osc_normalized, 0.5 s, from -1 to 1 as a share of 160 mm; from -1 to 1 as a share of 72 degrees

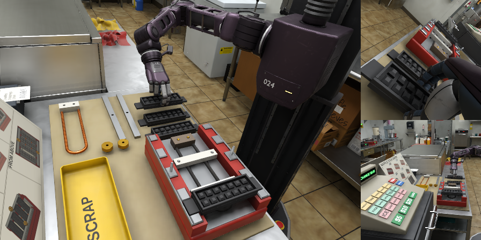R 332 -269 64, 4 13 -99, 35 93 14, 38, tips 13 14 105, 19 64 105, 5 64 105, -8 34 48, -18 34 44. Base. Camera 797 207 484, -62 -51 -60, -70 71 11

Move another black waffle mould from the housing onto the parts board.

[-0.074, -0.157, -0.213, -0.002, 0.004, 0.003, 0.41, -0.026, -0.181, 0.086, 0.010, 0.101, 0.032, 0.004, 0.094, 0.043, 0.000, 0.005, -0.007, -0.002, 0.004, -0.001, 0.000, 0.000, 0.000]
